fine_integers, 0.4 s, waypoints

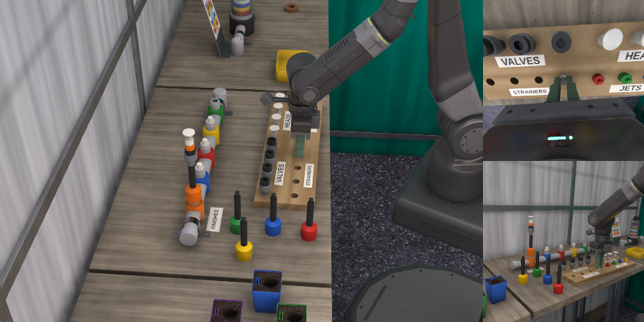R 411 173 36, 0 0 -100, 45 -89 0, 11. Base. Camera -189 1369 1063, 43 -66 -62, -84 -53 -1
41138,17328,3621,-30536,-7245,28,1138,0,0,0

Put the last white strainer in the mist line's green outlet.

42143,17219,6641,-30540,-7243,33,788,1,4,-1
